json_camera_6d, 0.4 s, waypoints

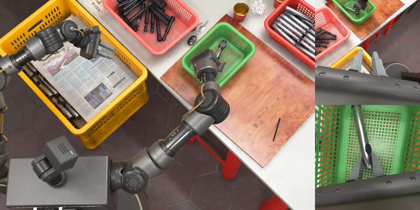R 253 -185 2010, 21 -4 98, 90 39 -18, 22. L -184 -204 1745, 72 29 63, -14 95 -28, 23. Camera 1867, -4 -34 -94
{"right": {"position": [0.253, -0.185, 2.010], "rotation": [0.377, -0.919, -0.119, 0.901, 0.394, -0.183], "gripper": 0.022}, "left": {"position": [-0.184, -0.204, 1.745], "rotation": [0.684, -0.109, -0.721, -0.144, 0.949, -0.280], "gripper": 0.023}}

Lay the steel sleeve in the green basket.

{"right": {"position": [0.253, -0.185, 2.010], "rotation": [0.377, -0.919, -0.118, 0.901, 0.393, -0.183], "gripper": 0.038}, "left": {"position": [-0.184, -0.204, 1.745], "rotation": [0.684, -0.109, -0.721, -0.144, 0.949, -0.280], "gripper": 0.023}}
